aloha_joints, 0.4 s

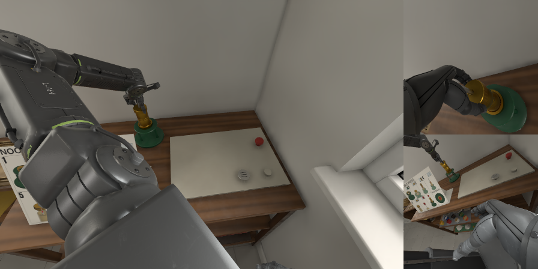R joints 8 47 -41 136 83 -67 40, 204 -28 1015, -79 44 -43, 60 70 -39, 81, tips 13 -10 103, 18 89 104, 3 89 105, -11 90 102, -24 88 86. L joints 34 109 -71 93 61 -51 98, 275 709 1019, -1 0 -100, -4 -100 0, 55, tips 17 -5 105, 18 -73 105, 3 -72 105, -8 -34 49, -18 -33 45. Torso joints 831. Base. Head 50 47. Camera 101 63 1501, 43 52 -73, 77 -64 0
[0.593, 1.900, -1.238, 1.624, 1.058, -0.897, 1.716, 0.68, 0.017, -0.005, 0.105, 0.018, -0.073, 0.105, 0.003, -0.072, 0.105, -0.008, -0.034, 0.049, -0.018, -0.033, 0.045, 0.134, 0.817, -0.717, 2.375, 1.453, -1.173, 0.698, 1.00, 0.013, -0.010, 0.103, 0.018, 0.089, 0.104, 0.003, 0.089, 0.105, -0.011, 0.090, 0.102, -0.024, 0.088, 0.086, 0.831, 0.000, 0.000, 0.000, 0.880, 0.823]

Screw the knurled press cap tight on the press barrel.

[0.604, 1.949, -1.211, 1.649, 1.102, -0.893, 1.636, 0.80, 0.016, 0.001, 0.104, 0.019, -0.080, 0.105, 0.003, -0.079, 0.105, -0.008, -0.033, 0.050, -0.018, -0.033, 0.045, 0.133, 0.818, -0.717, 2.376, 1.454, -1.173, 0.697, 1.00, 0.013, -0.010, 0.103, 0.018, 0.089, 0.104, 0.003, 0.089, 0.105, -0.011, 0.090, 0.102, -0.024, 0.088, 0.086, 0.831, 0.000, 0.000, 0.000, 0.878, 0.823]
